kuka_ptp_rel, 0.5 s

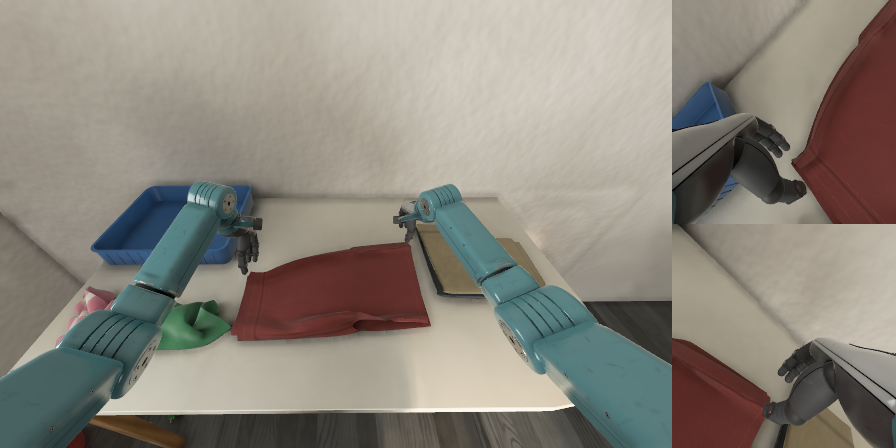R joints 56 11 -29 53 18 -59 17, 686 -207 80, 3 0 -100, 100 1 3, 44, tips 15 18 125, 21 77 126, 4 77 126. L joints 49 15 -22 70 23 -94 16, 565 229 80, -39 0 -92, -92 -1 39, 49, tips 15 -15 124, 22 -79 126, 4 -79 126. Torso joints 337. Base. Head 0 42. Camera 141 0 600, 74 0 -67, 0 -100 0

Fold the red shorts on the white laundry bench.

R: PTP_REL {A1 -2.48, A2 2.21, A3 0.55, A4 9.66, A5 -1.31, A6 -3.55, A7 2.21}
R: GRIP(60.3)
R: SET_thumb({thumb_x -0.1, thumb_y -4.2, thumb_z 0.0})
R: SET_index({index_x 0.0, index_y 3.8, index_z 0.0})
R: SET_middle({middle_x 0.0, middle_y 3.9, middle_z 0.1})
L: PTP_REL {A1 -4.72, A2 2.77, A3 1.32, A4 13.53, A5 -1.08, A6 -0.97, A7 2.81}
L: GRIP(59.8)
L: SET_thumb({thumb_x 0.4, thumb_y 1.9, thumb_z 0.0})
L: SET_index({index_x -1.0, index_y -2.1, index_z 0.0})
L: SET_middle({middle_x 0.0, middle_y -1.6, middle_z 0.0})
